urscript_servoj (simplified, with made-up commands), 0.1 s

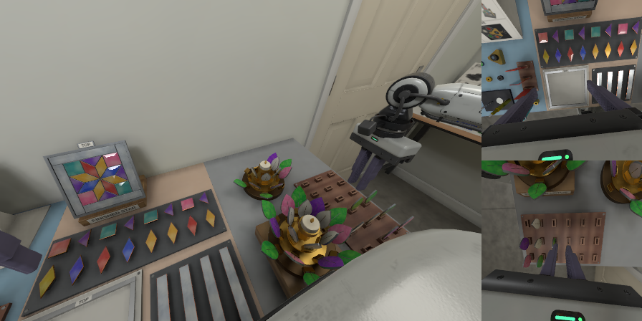R joints 64 104 -60 116 -81 96 -64, 275 -491 113, -8 1 -100, 97 -21 -8, 20. L joints 120 64 -93 120 -66 103 -121, 350 270 219, 0 0 -100, 0 -100 0, 128. Torso joints 309. Base. Camera 145 -37 479, 67 -33 -66, -44 -90 0
right: servoj([1.1204, 1.8226, -1.0521, 2.0312, -1.4064, 1.6701, -1.1130])
right: rq_move(215)
left: servoj([2.0858, 1.1097, -1.6263, 2.1024, -1.1596, 1.8000, -2.1061])
left: rq_move(0)
set_torso([0.309])
set_base([0.000, 0.000, 0.0000])

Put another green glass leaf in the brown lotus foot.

right: servoj([1.1651, 1.9837, -1.1653, 2.1535, -1.4183, 1.5226, -1.3060])
left: servoj([2.0870, 1.1083, -1.6255, 2.1009, -1.1591, 1.8011, -2.1060])
set_base([0.000, 0.000, 0.0003])
